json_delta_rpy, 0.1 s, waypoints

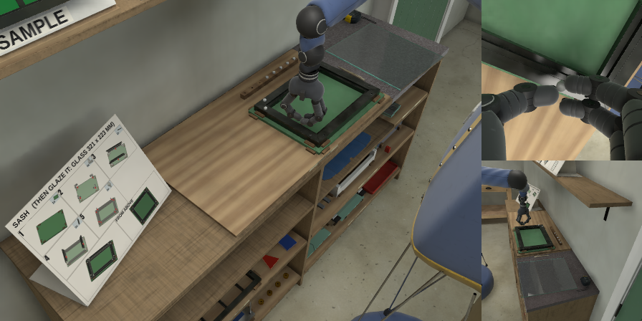R 625 -269 84, 1 0 -100, -98 -18 -1, 3, tips 0 -15 158, 15 12 160, -15 8 159. Base. Camera 162 823 1124, 37 -58 -73, -84 -54 0

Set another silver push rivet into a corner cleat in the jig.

{"arm": {"position": {"x": -44.0, "y": 26.0, "z": -3.0}, "rotation": {"roll": 0.2, "pitch": 0.4, "yaw": -0.3}, "grip": 0.01, "thumb": {"thumb_x": 0.0, "thumb_y": 0.3, "thumb_z": -0.4}, "index": {"index_x": 0.0, "index_y": -0.7, "index_z": 0.1}, "middle": {"middle_x": 0.0, "middle_y": 0.1, "middle_z": -0.1}}, "base": {"forward": -0.3, "left": 0.5, "turn_left": 0.0}}
